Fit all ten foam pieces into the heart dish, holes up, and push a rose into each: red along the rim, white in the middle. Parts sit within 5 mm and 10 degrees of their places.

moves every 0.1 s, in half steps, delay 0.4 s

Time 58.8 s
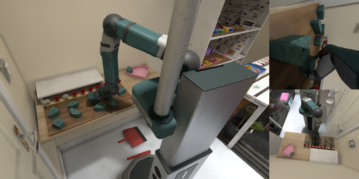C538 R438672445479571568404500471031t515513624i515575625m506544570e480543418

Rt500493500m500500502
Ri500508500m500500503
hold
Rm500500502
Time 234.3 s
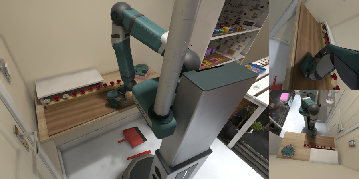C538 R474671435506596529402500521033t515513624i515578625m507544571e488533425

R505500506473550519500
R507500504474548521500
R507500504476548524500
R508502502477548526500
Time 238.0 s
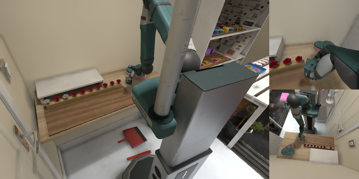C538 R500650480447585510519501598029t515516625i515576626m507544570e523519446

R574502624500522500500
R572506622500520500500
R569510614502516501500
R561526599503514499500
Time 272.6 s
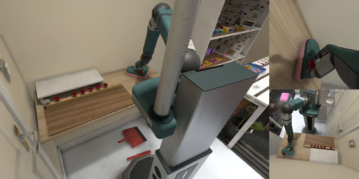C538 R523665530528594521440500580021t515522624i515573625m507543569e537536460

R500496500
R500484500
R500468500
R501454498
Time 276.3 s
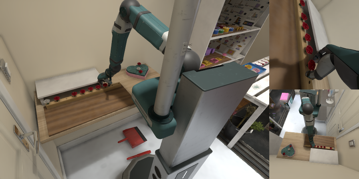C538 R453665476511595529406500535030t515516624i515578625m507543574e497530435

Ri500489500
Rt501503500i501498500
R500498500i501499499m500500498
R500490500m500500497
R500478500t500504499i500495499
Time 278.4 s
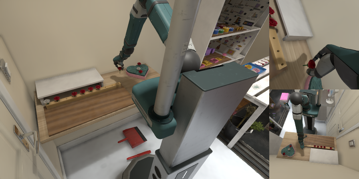C538 R481645508519595524421500561018t515524624i515570625m507543569e517516441

R594500606501522498500
R594500606503520499500
R595500604502520501500
R594500601500518500500
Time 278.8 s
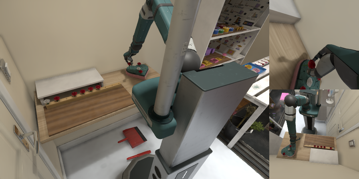C538 R503645531523595520434500575017t515524624i515570625m507543569e530523452

R589500598500516500500
R580506591503514499500
R557524564503510499500
R533540534502506501500
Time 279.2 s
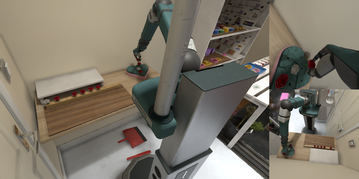C538 R519645550525595517444500583017t515524624i515570625m507543569e537529457

R513544512
R503536503
R500522500
hold
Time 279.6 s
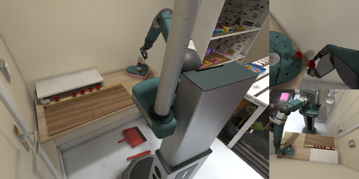C538 R533648565527595514452501588017t515524624i515570625m507543569e544542464

hold
hold
hold
R497504501503498499500
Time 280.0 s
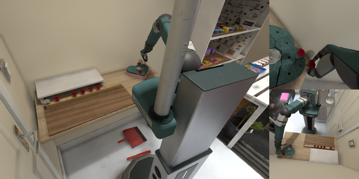C538 R534654566527595514452500588017t515525624i515569625m507543569e545549465

R497510501503496497500
R498518499
R498520499
R498522499
R500524500
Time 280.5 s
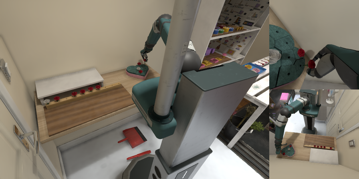C538 R534655566527595516452500587017t515525624i515569625m507543569e545549466

R501528498500500500500
R501530498
R499526497
R498520499
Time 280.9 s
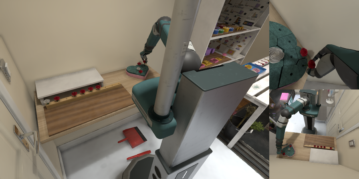C538 R534659566528595516451500587017t515525624i515569625m507543569e544552466

R500510500
hold
hold
hold
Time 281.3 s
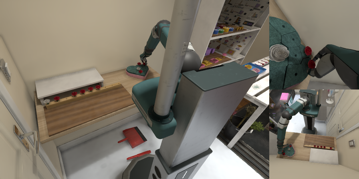C538 R534664566528595516451500587017t515525624i515569625m507543569e544557467

Rt499502500i500499500
Rt500501500
R500498500t500499500i500501500
Rt500496500i500503500
Rt500496500i500504500
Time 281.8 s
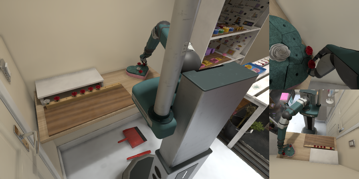C538 R534665566528595516451500587017t515525624i515569625m507543569e544558467

hold
Rt500497500i500502500m500500502
Rm500500504
Ri500501500
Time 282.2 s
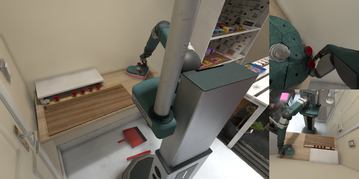C538 R534665566528595516451500587019t515523624i515571625m507543569e544558467

Rm499500503
R500498500t500499500
R500484500
R500468500
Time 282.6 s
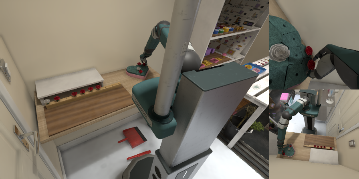C538 R534665566528595516451500587024t515519624i515574625m507543572e544558467

R500452500
R495448494
R476454476500496500500
R451470449498492499500
R428484424498486499500
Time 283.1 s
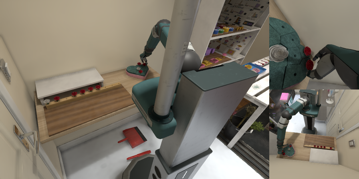C538 R534662566528595516451500587025t515519624i515575625m506543574e544555466

R414494408500484500500
R408500401500482500500
R406500399498482499500
R404500400498480499500
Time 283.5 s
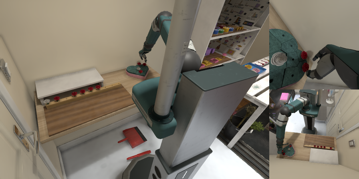C538 R529653561527595517448500586025t515519624i515575625m506543574e542544464

R404500400497480501500
R404502398497478501500
R404502398498478499500
R404500398498476499500
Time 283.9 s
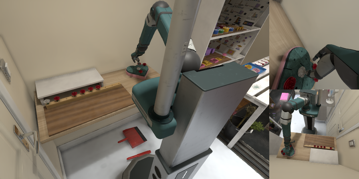C538 R511652542525595521438500578025t515519624i515575625m506543574e533532458

R404500400499476502500
R404502398499476502500
R404500398498474499500
R403500398498474499500
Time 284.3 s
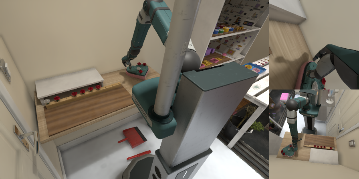C538 R490652519521595524425500566025t515519624i515575625m506543574e520525449

R403502396497474501500
R404500398499474502500
R406500399500474500500
R414506408498476499500
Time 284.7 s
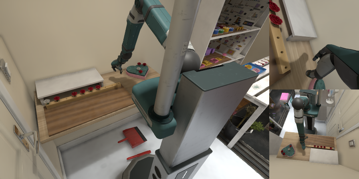C538 R473652502517595527416500554025t515519624i515575625m506543574e512522443

R424512417498478499500
R444514438500484500500
R463514459499490502500
R481510479
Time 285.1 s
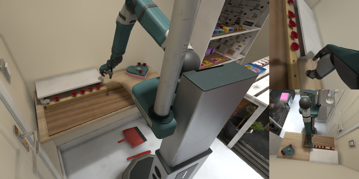C538 R454652482512595529407500537025t515519624i515575625m506543574e502521433

hold
R497498497
hold
hold
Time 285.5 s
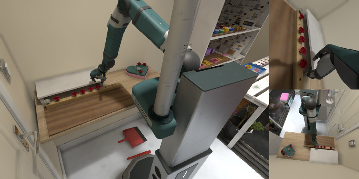C538 R442655469508595530403500526025t515519624i515575625m506543574e495524427

hold
R501514503t500497500i500503500
R501528504
R501536504
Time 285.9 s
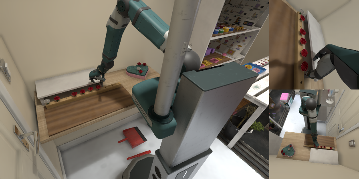C538 R441655468508595530403500526025t515519624i515575625m506543574e494524427

R501536504
R502532501
R500524500
R501514498
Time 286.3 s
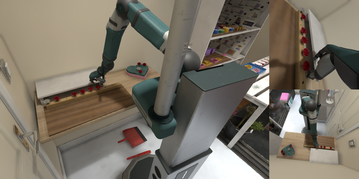C538 R441660469508595530403500526029t515516624i515578625m506543574e493528428

hold
hold
hold
Rt500512500i500489500
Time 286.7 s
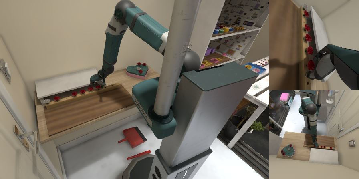C538 R441665469508595530403500526030t515516624i515578625m506543574e492532430

hold
Rt500504500i500495500
Rt501502499i501498499m500500499
R500496500m500500498
R499486502t501504500i500497500m501500497
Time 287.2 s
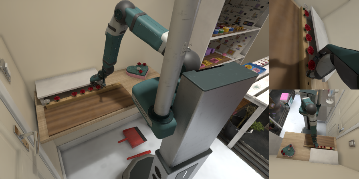C538 R441665469508595530403500526022t515521624i515573625m506543574e491532430

R500470500
R502452501t500503500m500500498
R500440500t500503499i500496499m500501498
R499432502t500504499i501495499
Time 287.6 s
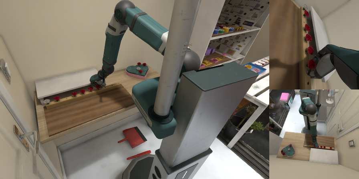C538 R441665469508595530403500526019t515523624i516571625m506543572e491532430

R513436512500504500500
R537444535500510500500
R565462561500518500500
R590482581499524497500
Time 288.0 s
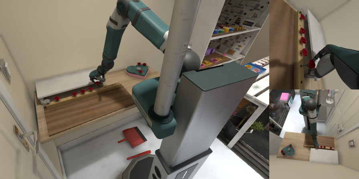C538 R441655469508595530403500526019t515524624i515571625m506544570e494525427

R602496594499528497500
R606500597500528500500
R609500600502530501500
R609498600500528500500
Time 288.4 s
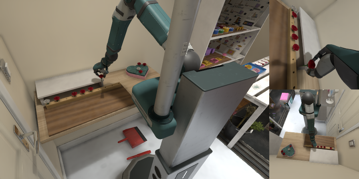C538 R450645477510595529406499534018t515524624i516570625m507544569e502516427

R609498600501528498500
R611500600501528498500
R611500598500528500500
R609500598502528501500
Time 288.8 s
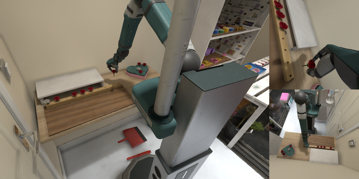C538 R471645496516595526415500553018t515524624i516570625m507544569e512515436

R609500600502526501500
R609500598501524498500
R609500598501524498500
R609498598500524500500
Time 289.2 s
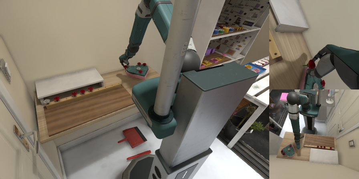C538 R493644515521595522427500568017t515524624i516569625m507544569e523517445

R608500595502522501500
R603502592503520499500
R586514574503516499500
R556532547501510498500
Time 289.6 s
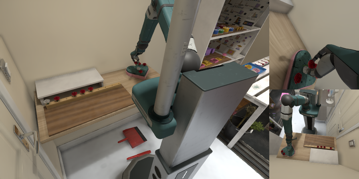C538 R515645534525595518440501580017t515525624i516569625m507544569e534522452

R528544524
R512542510
R503530503502500501500
hold
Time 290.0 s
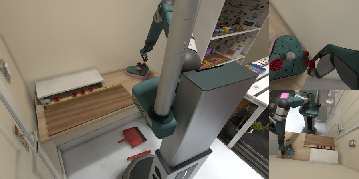C538 R533646551527595515451500587017t515525624i516569625m507544569e543530459

R501504498
hold
R500500500500500500500
hold
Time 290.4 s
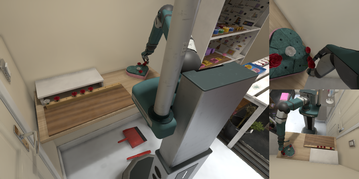C538 R536654553527595514452500588017t515525624i516569625m507544569e545537462

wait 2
R498506499
R496512501502500501500
R497516501
R500518500
R500522500
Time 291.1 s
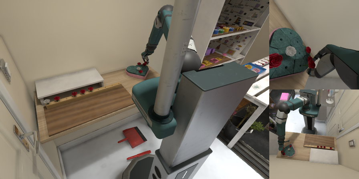C538 R536654553527595515452500588017t515525624i516569625m507544569e545538462

R500524500
R500528500
R501530498
R501526498
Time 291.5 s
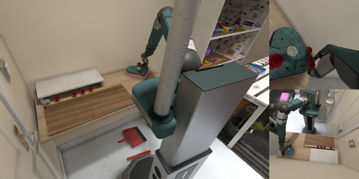C538 R535657553527595515452499588016t515525624i516569625m507544569e545540463

R501518498
R501512498
R500504500
hold
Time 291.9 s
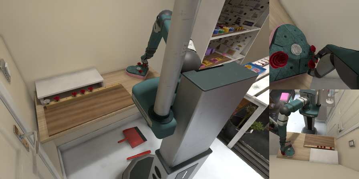C538 R535663553527595515452500588016t515525624i516569625m507544569e545544464

hold
Rt501501500i500499500
Rt500499500i500500501
Rt500498500i500502500
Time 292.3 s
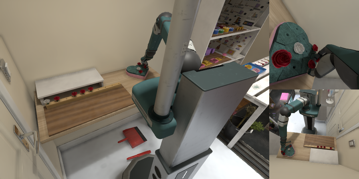C538 R535665553527595515452499588016t515525624i516569625m507544569e545547465

Rt500496500i500504500
Rt500496500
Ri500503500m500500501
Rt500497500i500502500m500500503
Rm500500504
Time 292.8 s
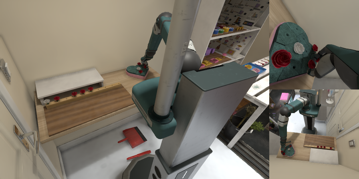C538 R535665553527595515452499588018t515524624i516570626m507544569e544546465

Ri499501500
Rm500500502
R500498500i500501500
Ri500501500
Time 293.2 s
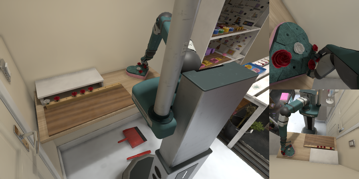C538 R535665553527595515452499588024t515520624i516574625m507544571e544547465

R500490500m500500501
R500476500
R500460500
R500448500
R485450487500498500500
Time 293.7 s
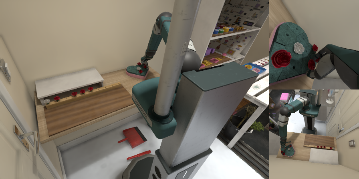C538 R535665553527595515452499588026t515519624i515575625m507544574e544546465

R459462464497494501500
R432478438497490503500
R408490420497488503500
R398498411497484503500
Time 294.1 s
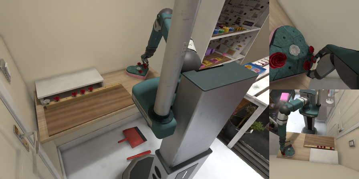C538 R535658553527595516452499588026t515519624i515575625m507544574e545541463

R393500407497482503500
R392500405494482505500
R391500407494482505500
R389502406496480505500
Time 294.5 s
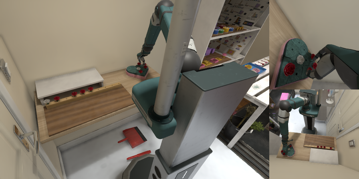C538 R523652542524596516447499585026t515519624i515575625m507544574e539531459

R389502406497480503500
R391500407495480503500
R391500407495478503500
R390500404495478503500
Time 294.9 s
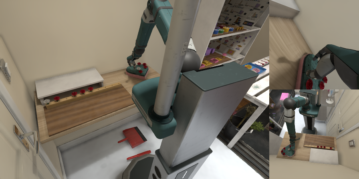C538 R501652523520597517436500577026t515519624i515575625m507544574e528525452

R388500403494478505500
R388500403494478505500
R390500404495478503500
R390500404495478503500
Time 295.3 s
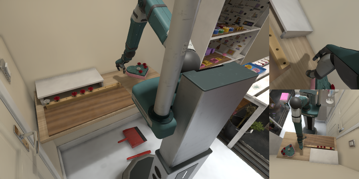C538 R479652505515597517426500567026t515519624i515575625m507544574e516522445

R390500404497478503500
R395502408497478503500
R405508415495482503500
R421514431497484501500
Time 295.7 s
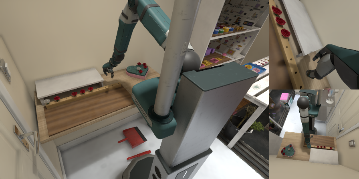C538 R457653486511598516416501554026t515519624i515575625m507544574e505521436

R444516451497488501500
R468512469
R486504485499498502500
hold
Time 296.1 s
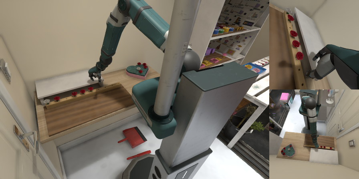C538 R436653468507599515409500541026t515519624i515575625m507544574e495523427

hold
R501500498
hold
hold
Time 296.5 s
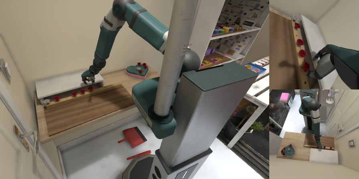C538 R428656461506599514407500536026t515519624i515575625m507544574e490526423

R501514504t500497500i500502500
R502526507
R502536507i500502500
R501536504
R501532503
